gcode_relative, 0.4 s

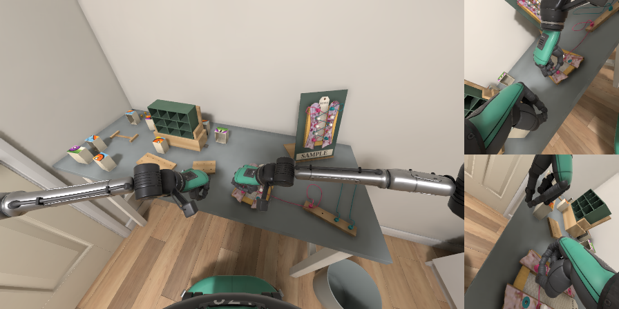R 430 -40 23, 12 0 -99, 47 88 6, 0, tips 18 40 105, 20 50 106, 7 45 63, -10 43 56, -22 42 51. L 376 100 72, 0 0 -100, -79 61 0, 0, tips 13 -41 123, 18 -52 126, 6 -44 68, -10 -42 60, -22 -40 54. Base. Head 0 41. Camera 119 0 538, 69 0 -72, 0 -100 0

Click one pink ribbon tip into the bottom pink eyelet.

T1 G91 G1 X0.0 Y-1.8 Z-7.1 A0.0 B0.0 C0.0 S0.1
T2 G91 G1 X0.0 Y0.0 Z0.0 A0.0 B0.0 C0.0 S0.1
